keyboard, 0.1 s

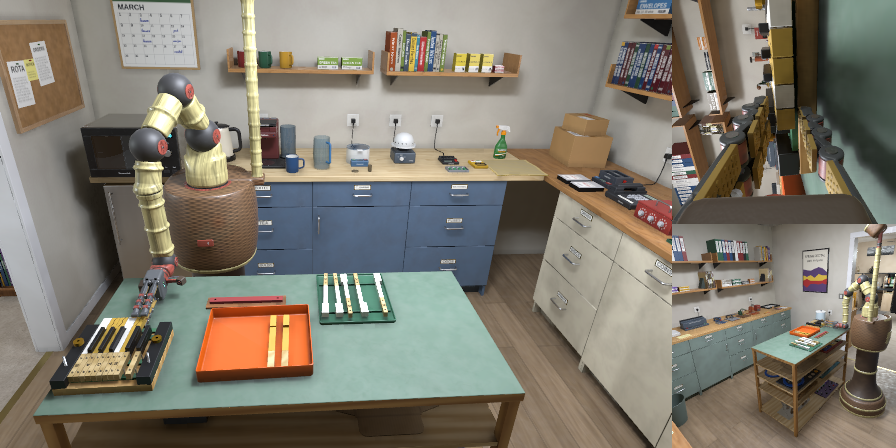R -556 811 1055, 10 10 -99, 0 100 10, 30. Base. Camera 853, 1 42 91, 100 -2 0

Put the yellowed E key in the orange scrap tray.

> s2 x19
